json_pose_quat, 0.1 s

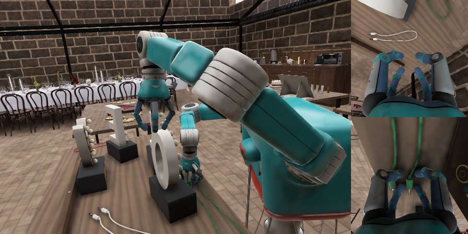R 368 -81 14, 5 -11 -99, 94 -34 8, 36, tips 0 -24 122, 24 0 122, 0 25 123, -25 0 123. L 436 202 364, 6 11 -99, -96 -25 -8, 37, tips 0 25 123, 25 0 123, 0 -25 123, -25 0 123. Base. Camera 305 766 546, 12 -96 -27, -99 -10 -8
{"right": {"position": [0.368, -0.081, 0.014], "rotation": [0.057, 0.819, 0.571, -0.012], "gripper": 0.036, "thumb": [0.000, -0.024, 0.122], "index": [0.024, 0.000, 0.122], "middle": [0.000, 0.025, 0.123], "ring": [-0.025, 0.000, 0.123]}, "left": {"position": [0.436, 0.202, 0.364], "rotation": [0.060, -0.791, 0.609, 0.010], "gripper": 0.037, "thumb": [0.000, 0.025, 0.123], "index": [0.025, 0.000, 0.123], "middle": [0.000, -0.025, 0.123], "ring": [-0.025, 0.000, 0.123]}, "base": [0.000, 0.000, 0.000]}

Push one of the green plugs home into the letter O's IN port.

{"right": {"position": [0.369, -0.082, 0.011], "rotation": [0.059, 0.819, 0.570, -0.014], "gripper": 0.029, "thumb": [0.000, -0.022, 0.123], "index": [0.022, 0.000, 0.123], "middle": [0.000, 0.021, 0.123], "ring": [-0.021, 0.000, 0.123]}, "left": {"position": [0.436, 0.202, 0.363]}, "base": [0.000, 0.000, -0.001]}
